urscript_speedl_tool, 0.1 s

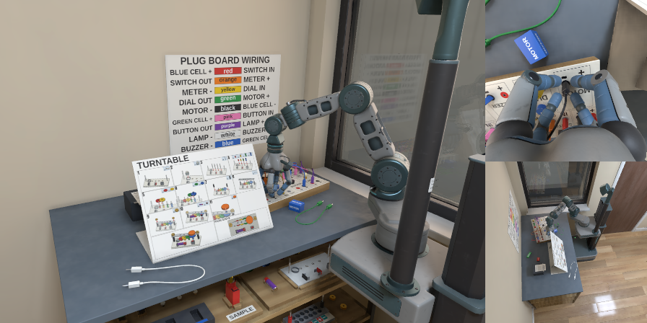R 127 545 1235, 0 100 0, -95 0 30, 30, tips 0 -25 157, 24 0 156, 0 25 157, -25 0 157. Base. Camera 610, 1 33 94, 100 -2 0

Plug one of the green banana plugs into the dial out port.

speedl(in_tool([0.000, 0.001, -0.015, 0.00, 0.00, 0.00]), a=5)
rq_move(207)
set_thumb([0.000, 0.000, 0.000])
set_index([0.000, 0.000, 0.000])
set_middle([0.000, 0.000, 0.000])
set_ring([0.000, 0.000, 0.000])
set_base([0.000, 0.000, 0.00])
